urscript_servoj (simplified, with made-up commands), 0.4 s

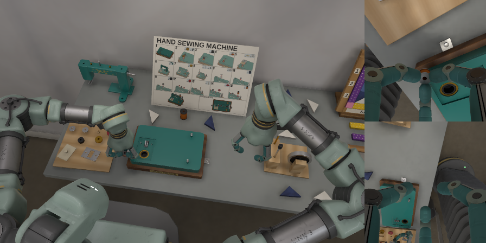R joints 114 62 -93 114 -118 128 28, 411 -329 290, 0 0 -100, -94 34 0, 41, tips 0 -29 147, 25 15 146, -25 15 146. L joints 86 28 -99 110 -127 98 57, 447 96 72, 0 1 -100, 100 8 0, 14, tips 0 15 132, 13 -8 132, -13 -7 132. Torso joints 409. Base. Camera -35 -185 1047, 56 8 -83, 15 -99 1
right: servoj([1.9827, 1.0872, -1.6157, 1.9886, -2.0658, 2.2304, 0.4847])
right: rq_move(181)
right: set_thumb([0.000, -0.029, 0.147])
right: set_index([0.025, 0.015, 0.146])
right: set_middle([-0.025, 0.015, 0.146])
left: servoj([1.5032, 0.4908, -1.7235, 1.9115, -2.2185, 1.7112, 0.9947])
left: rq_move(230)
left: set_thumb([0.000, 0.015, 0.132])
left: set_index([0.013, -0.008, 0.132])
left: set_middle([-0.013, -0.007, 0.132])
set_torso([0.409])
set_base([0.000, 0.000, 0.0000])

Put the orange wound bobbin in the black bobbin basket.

right: servoj([1.9831, 1.0863, -1.6144, 1.9908, -2.0648, 2.2311, 0.4876])
right: rq_move(180)
right: set_thumb([0.000, -0.028, 0.146])
right: set_index([0.025, 0.015, 0.147])
right: set_middle([-0.025, 0.015, 0.147])
left: servoj([1.4902, 0.3147, -1.7000, 1.7356, -2.2026, 1.7206, 1.0190])
left: rq_move(255)
left: set_thumb([0.000, 0.013, 0.131])
left: set_index([0.010, -0.005, 0.130])
left: set_middle([-0.009, -0.006, 0.130])
set_base([0.000, 0.000, 0.0003])
